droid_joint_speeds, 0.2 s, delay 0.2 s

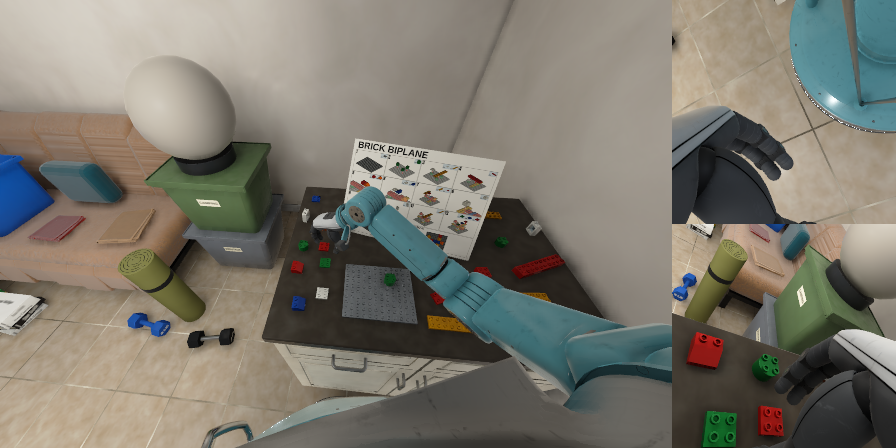R joints 33 17 -33 94 33 -74 -2, 507 -94 981, -1 0 -100, 79 61 -1, 52, tips 15 13 124, 21 80 125, 4 80 125. L joints -16 6 -7 28 0 -16 7, -75 280 557, -69 6 -72, -73 -3 69, 52, tips 15 -13 124, 21 -80 125, 4 -80 125. Torso joints 444. Base. Head -14 47. Camera 108 -20 1500, 66 -17 -73, -25 -97 0

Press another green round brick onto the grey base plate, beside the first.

[0.23, -0.47, -0.12, -0.82, -0.43, 0.33, 0.35, 0.46, 0.000, 0.000, 0.000, 0.000, 0.000, 0.000, 0.000, 0.000, 0.000, 0.00, 0.00, 0.00, 0.00, 0.00, 0.00, 0.00, 0.46, 0.000, 0.000, 0.000, 0.000, 0.000, 0.000, 0.000, 0.000, 0.000, 0.000, 0.000, 0.000, 0.00, 0.00, 0.00]
